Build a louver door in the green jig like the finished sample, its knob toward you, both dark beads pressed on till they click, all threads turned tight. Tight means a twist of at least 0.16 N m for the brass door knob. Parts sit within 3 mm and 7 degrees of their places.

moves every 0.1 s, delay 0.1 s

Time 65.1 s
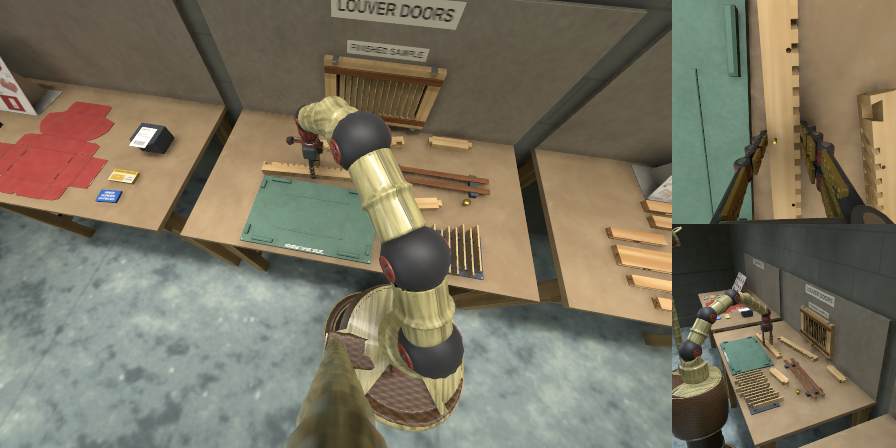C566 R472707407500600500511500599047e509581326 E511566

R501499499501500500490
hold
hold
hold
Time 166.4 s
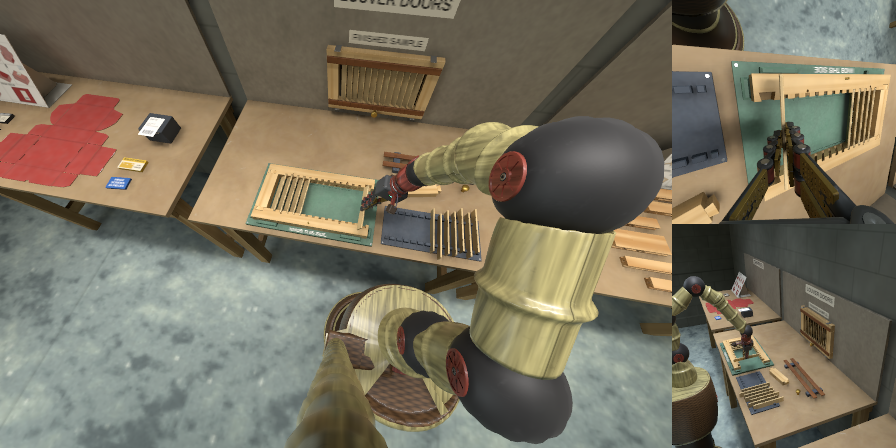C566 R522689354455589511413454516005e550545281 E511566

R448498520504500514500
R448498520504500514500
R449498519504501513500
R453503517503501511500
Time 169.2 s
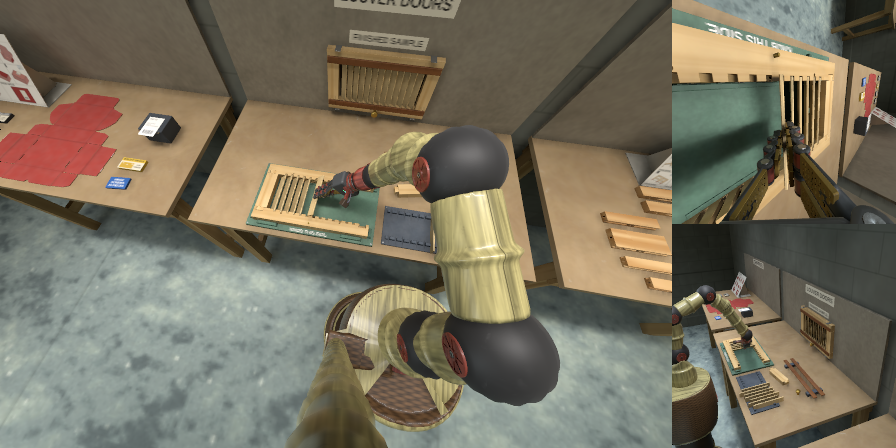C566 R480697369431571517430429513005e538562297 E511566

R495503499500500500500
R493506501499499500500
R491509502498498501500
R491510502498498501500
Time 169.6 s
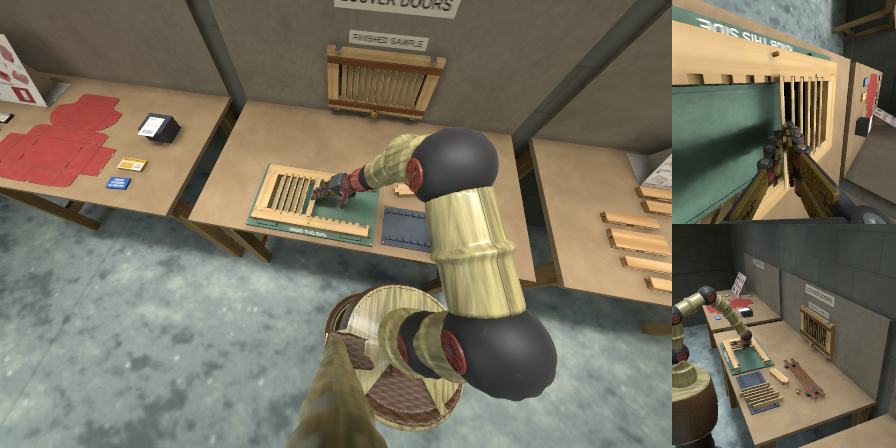C566 R477699370431571516430430513005e536564299 E511566

R492508502498498500500
R495504500
R498501499
R500499499
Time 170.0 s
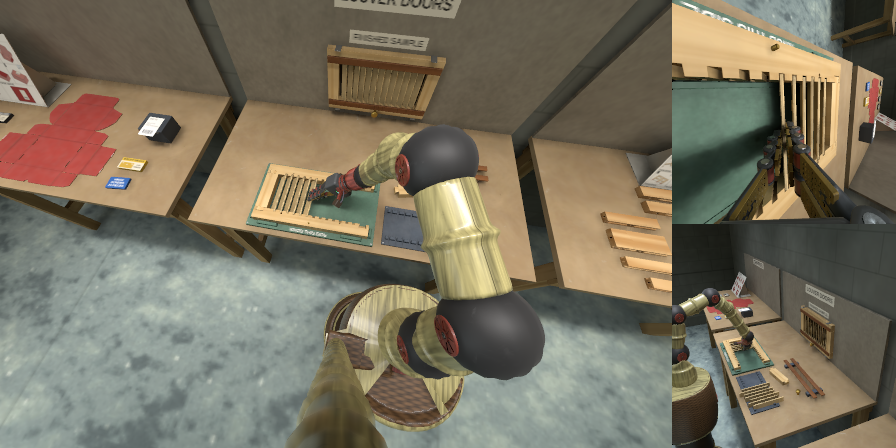C566 R473704370431571512430430513005e534568303 E511566

hold
hold
R501498499500500501510
R501498499500500501507
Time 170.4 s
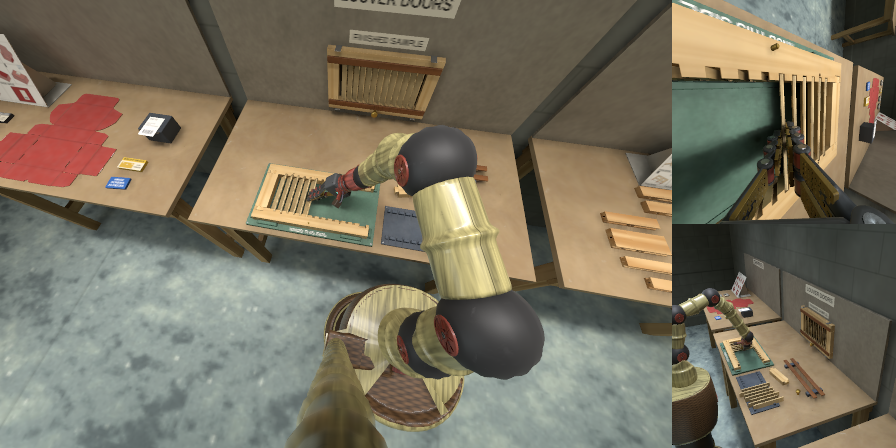C566 R473704371431571512430430513005e534568304 E511566

R501498499500500500500
hold
hold
hold
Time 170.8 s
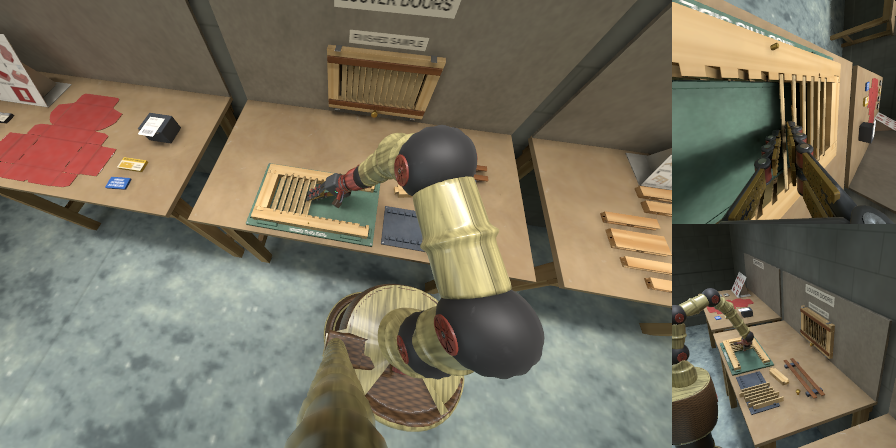C566 R473704371430571512430429513013e534568304 E511566

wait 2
R503496498
R507492498
R515484496
R525479493500500499500
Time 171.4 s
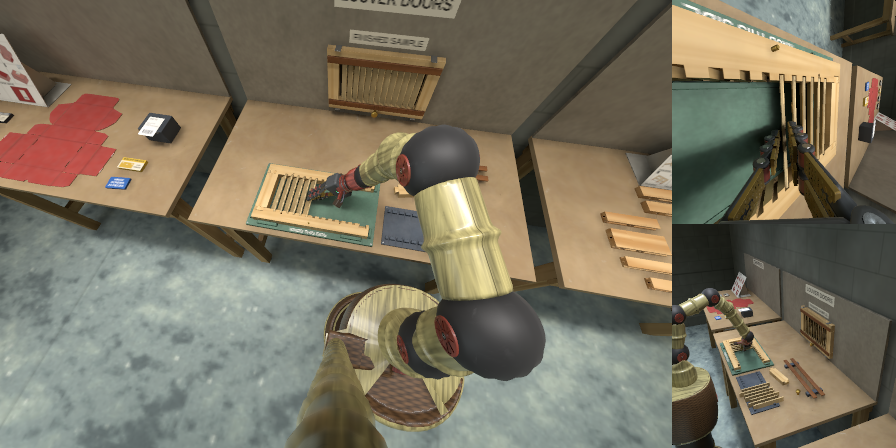C566 R474703370430571512430429514013e535567303 E511566

R536479489499500496500
R545483487499500494503
R550489485498500491500
R552494483497499489500
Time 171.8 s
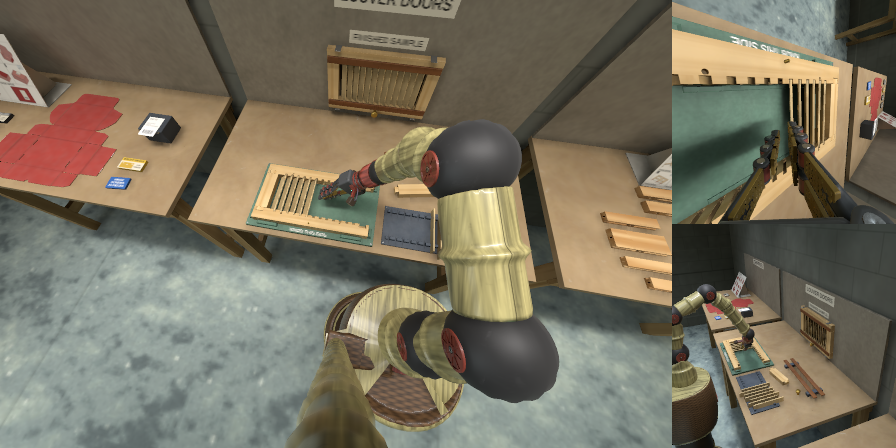C566 R489695367434574512427433514013e541559296 E511566

R553495484497499489500
R553496484498500489500
R553496483498500489500
R553495482497499488500
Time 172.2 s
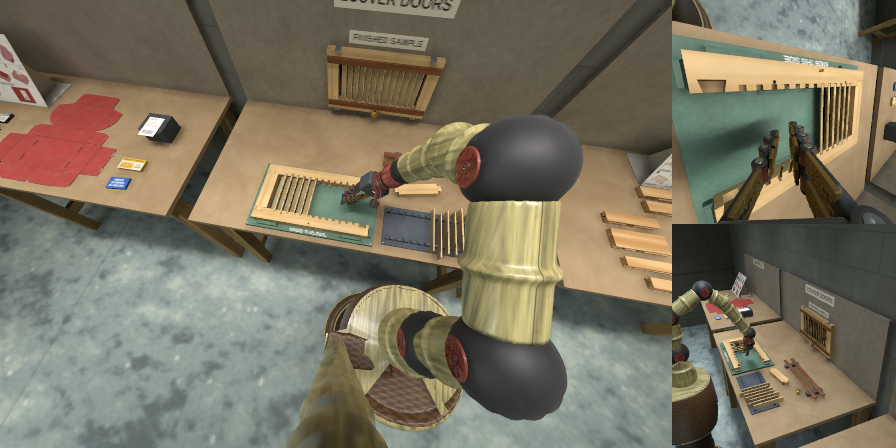C566 R511693360446583510418445516016e548552290 E511566

R554495482497499488500
R554495484498500488500
R554496483497500488500
R553496483497500488500
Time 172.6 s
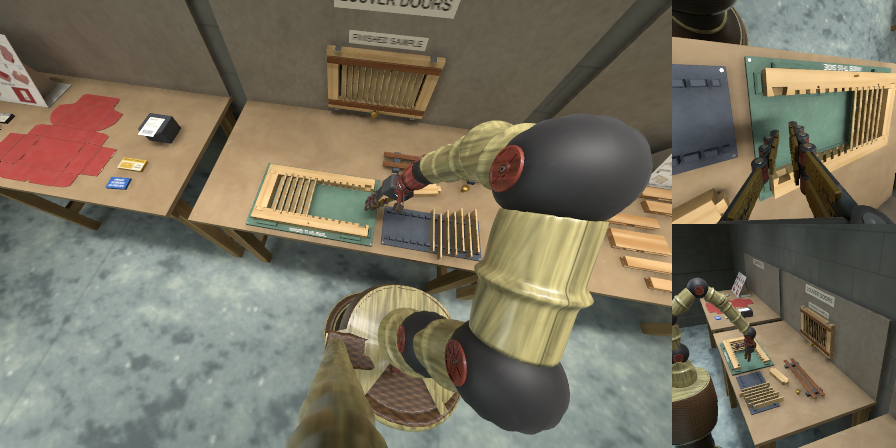C566 R534691354459591508411459517016e553546283 E511566

R553495483498500488500
R554495482497500488500
R554495483497500488500
R554495483497500488500
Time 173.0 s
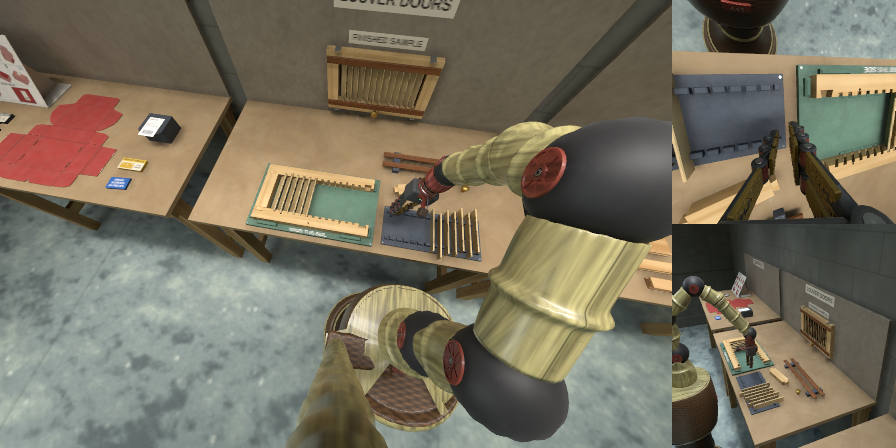C566 R556689347474596505405474518016e557542278 E511566

R554495483497500488500
R553495484498499488500
R550499484498499488500
R544504486498500489500
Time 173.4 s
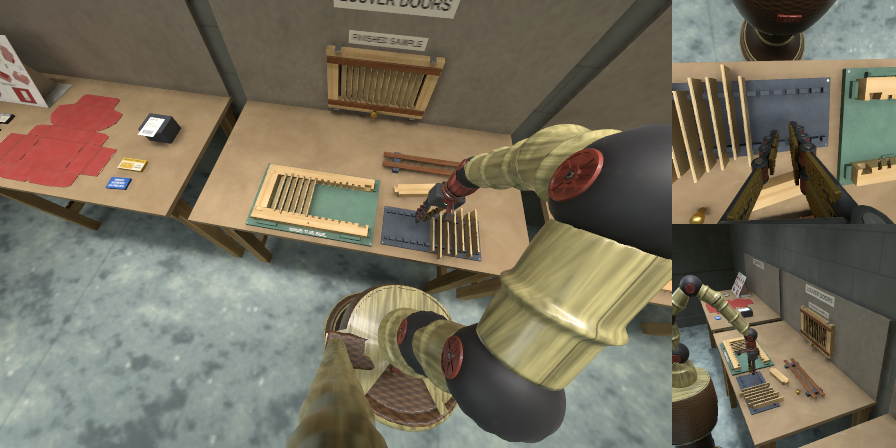C566 R579688340489599502402489518016e560540274 E511566

R530513490498500493500
R515519495499500496500
R506516498
R501507499
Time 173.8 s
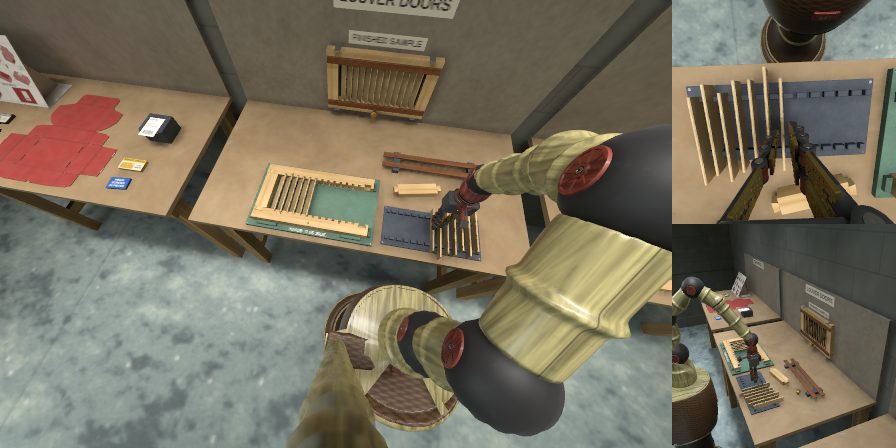C566 R592693337499600500402499518016e564543277 E511566

R500501499
R499500498500500499500
hold
R500499499
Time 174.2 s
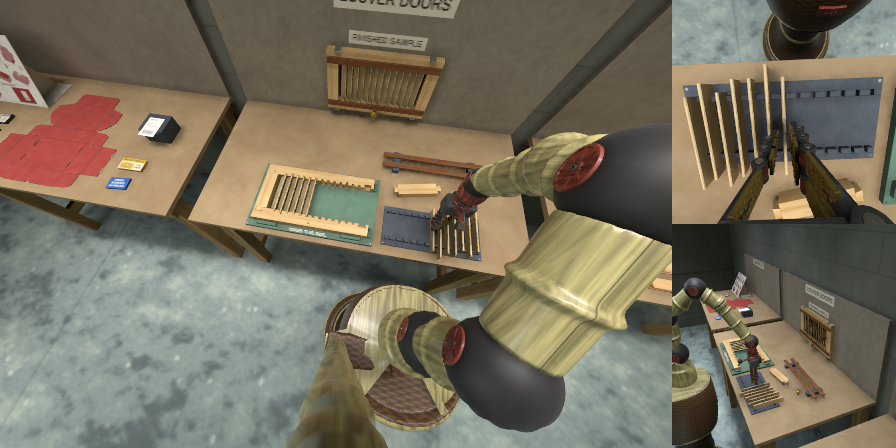C566 R592695336500600500402500518016e564543278 E511566

hold
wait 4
R499500500
R499503500
R500507499
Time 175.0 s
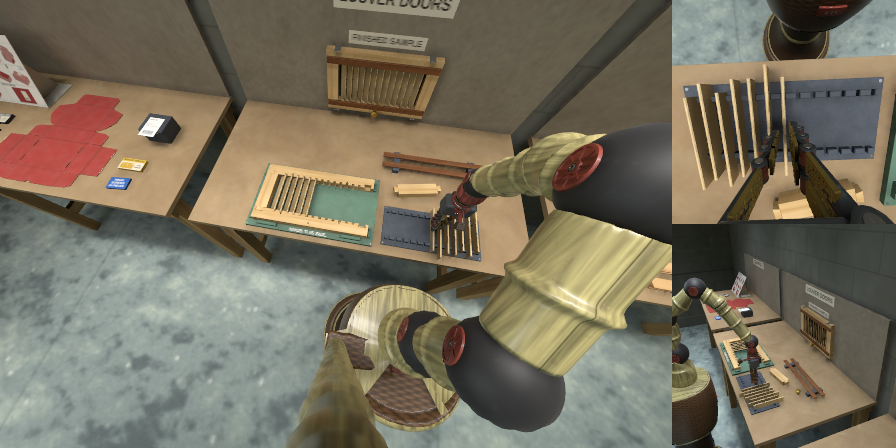C566 R592696337500600500402500518016e564544278 E511566

R500511499
R500512499
R500511499500500500484
R500507499
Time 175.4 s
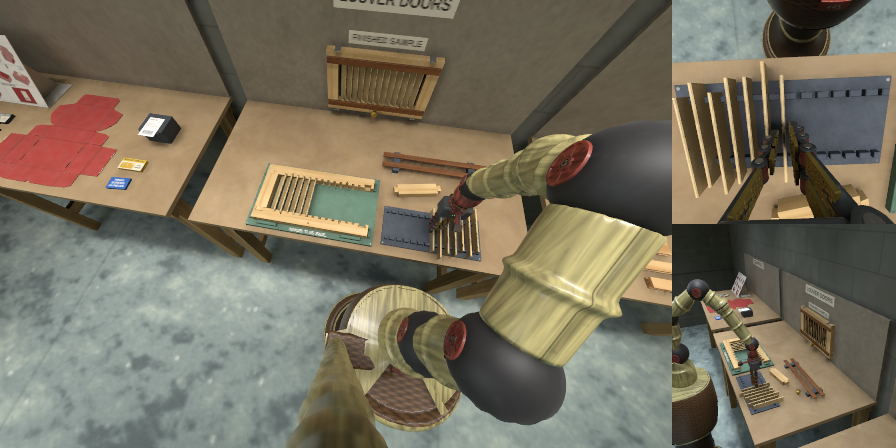C566 R592700337500600500402500518016e566546282 E511566

R500503499
R500500499
hold
hold
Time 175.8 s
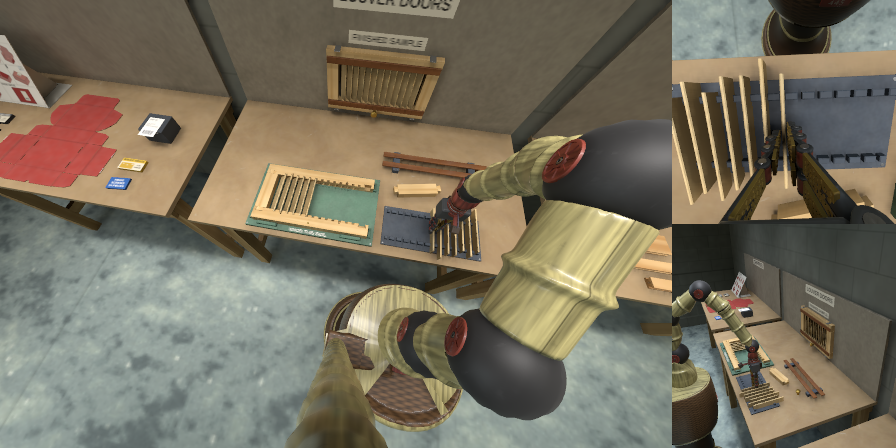C566 R592703337500600500402500518006e567547283 E511566

R500495499
R500489499
R499478499
R496468500500500501500
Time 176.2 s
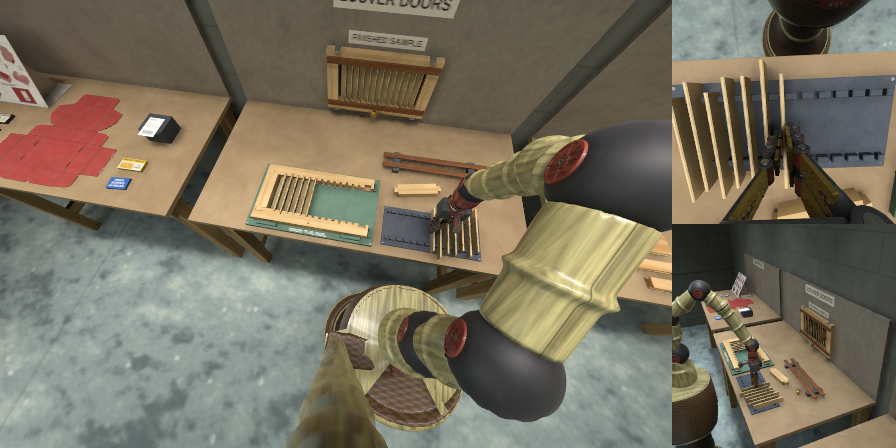C566 R592701336500600500402500518005e566546282 E511566

R482467504501500504500
R466475509501500508500
R453486514502500511500
R448496517503500513500
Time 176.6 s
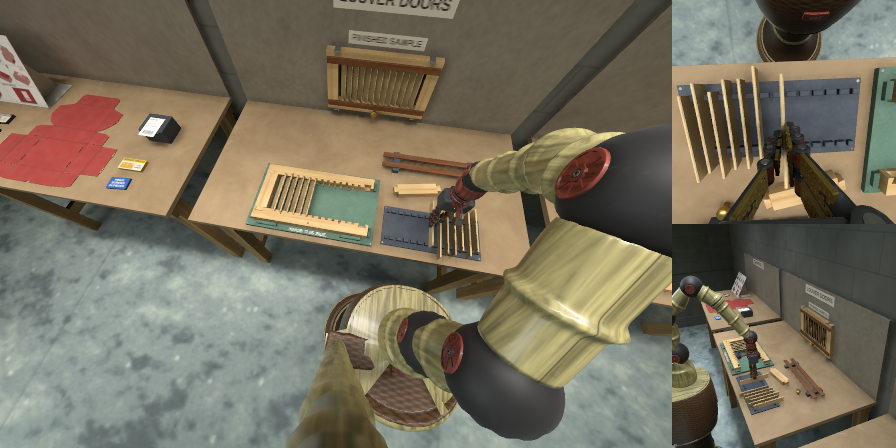C566 R585689339495600501402495518005e561541275 E511566

R446499518504501513500
R445499517504501514500
R445499516504500514500
R446499515504500514500
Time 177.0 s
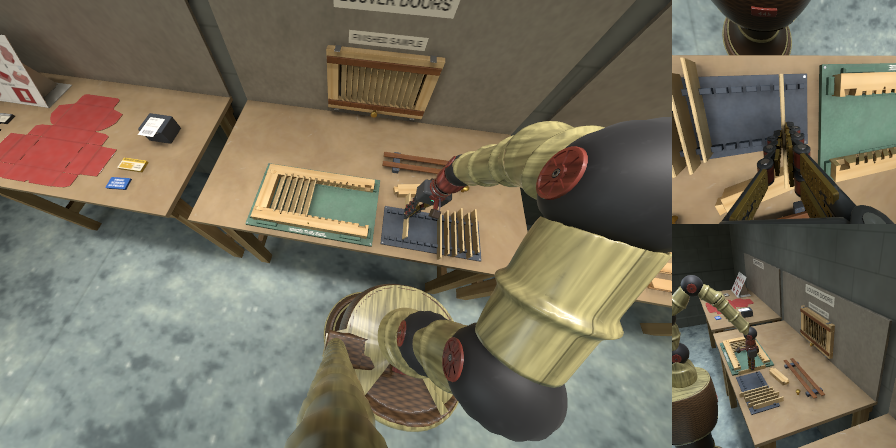C566 R562688346478598505404478519005e557541277 E511566

R446499516504500514500
R446499517504500514500
R445499516503500514500
R446499516504501514500
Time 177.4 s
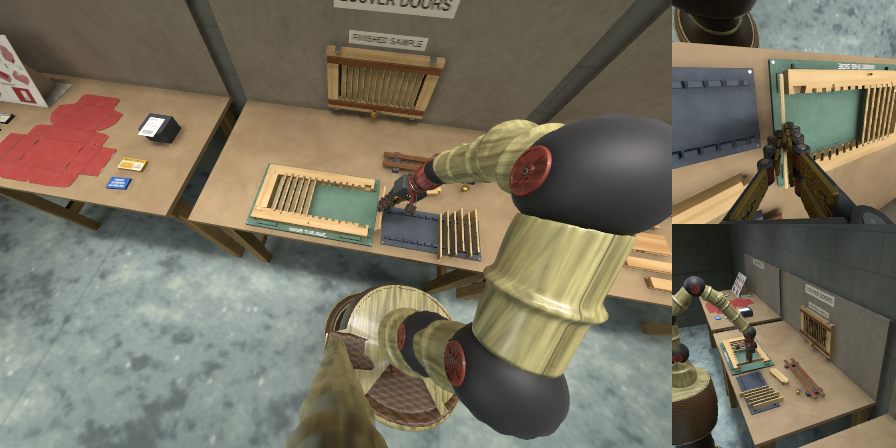C566 R539688353461592510410460517005e554544281 E511566

R446499516504501514500
R447498516504500514500
R447498516504500513500
R449499515504501513500
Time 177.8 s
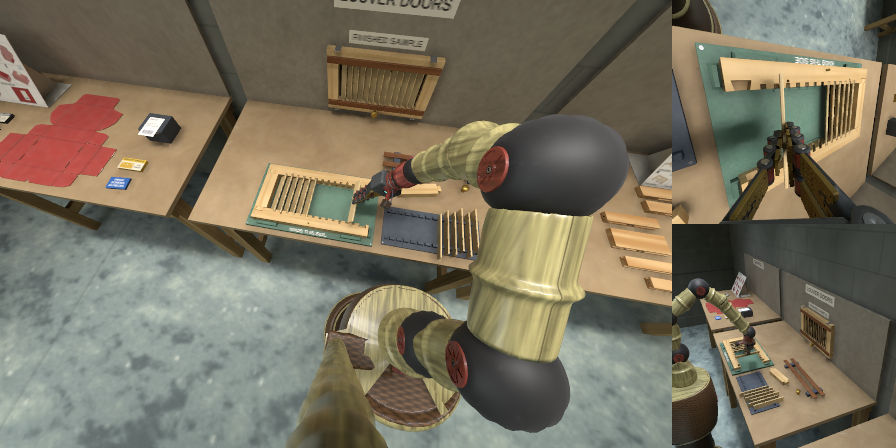C566 R515688361445582513419443516005e550549286 E511566

R453503513503501511500
R459507511503501509500
R469511507502501506500
R479512504
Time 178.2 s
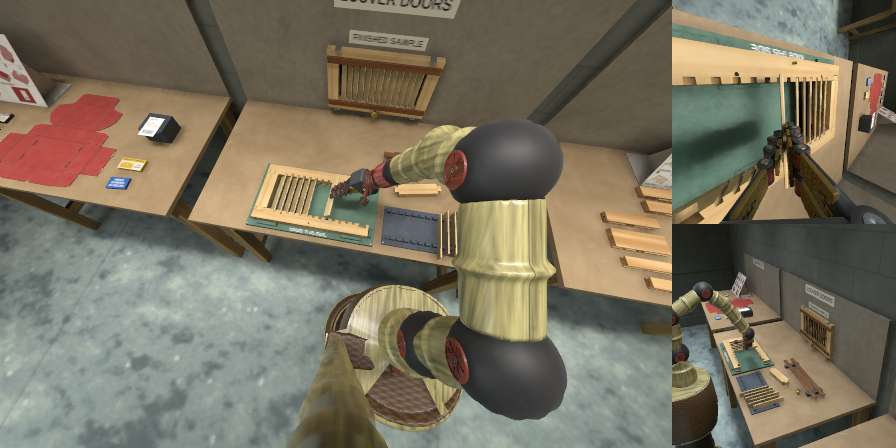C566 R495690367433573517429431514005e544556293 E511566

R488509501
R495505499
hold
hold
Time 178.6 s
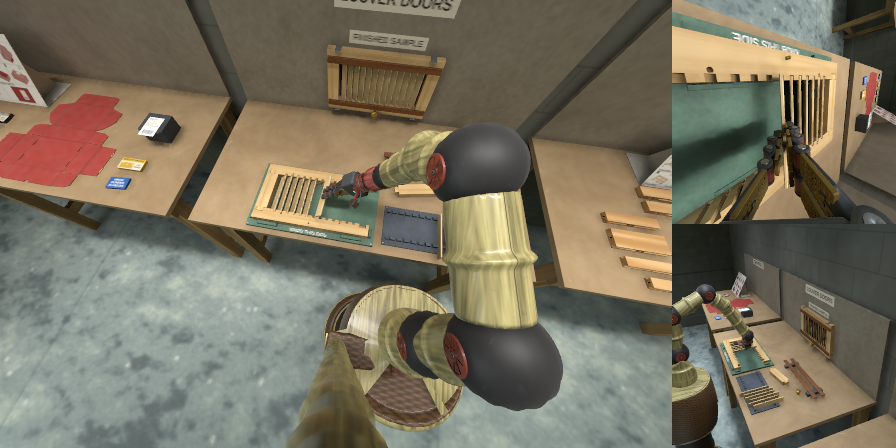C566 R488695368432571518430430514005e542559295 E511566

hold
hold
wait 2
R498500500
R496503500500499501500
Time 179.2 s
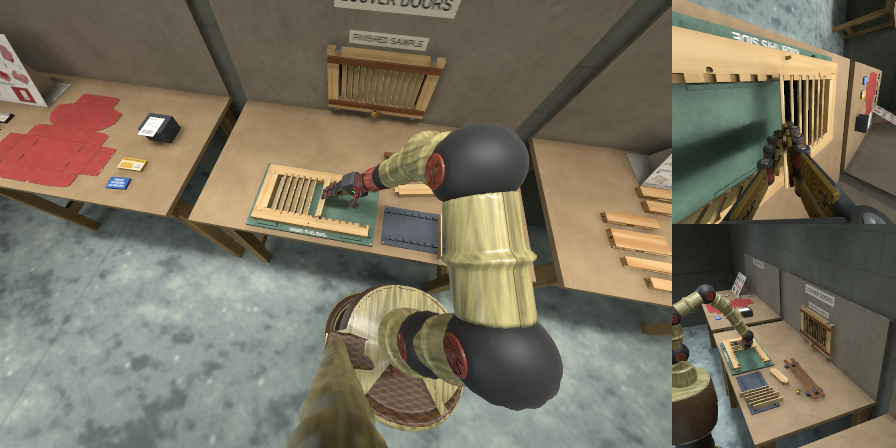C566 R488695368432571518430430514005e542560296 E511566

R495504499
R495504498
R495504498
R495504498
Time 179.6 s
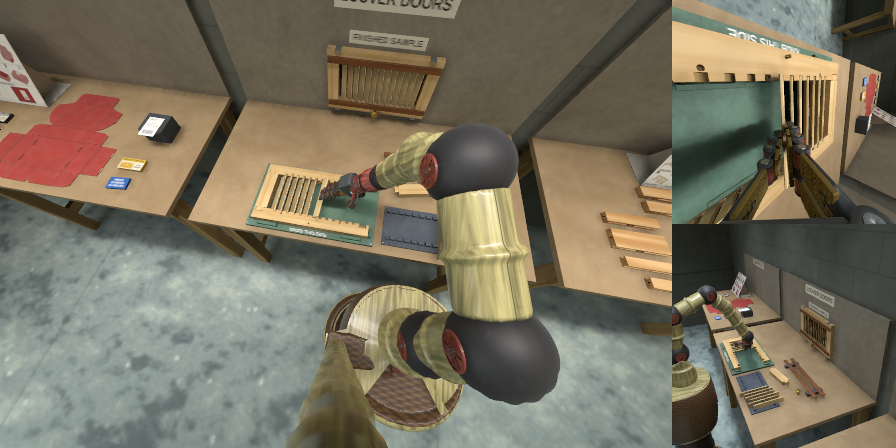C566 R485697368431571517431429513005e541561297 E511566

R493506501500499500500
R491509502499498500500
R490509503498498501500
R491508502498498501500
